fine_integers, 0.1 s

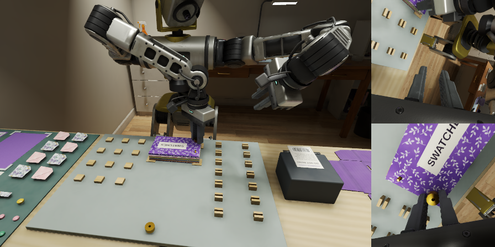R 308 112 51, 0 0 -100, -69 -72 0, 20. L 336 282 207, -58 -39 -72, -71 -19 68, 22. Base. Camera 896 184 445, -85 -16 -49, -17 98 -2
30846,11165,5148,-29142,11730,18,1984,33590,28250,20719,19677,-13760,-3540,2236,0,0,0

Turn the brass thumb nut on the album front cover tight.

30859,11172,5167,-28626,12929,20,870,33576,28256,20711,19678,-13757,-3547,2236,-2,-2,0
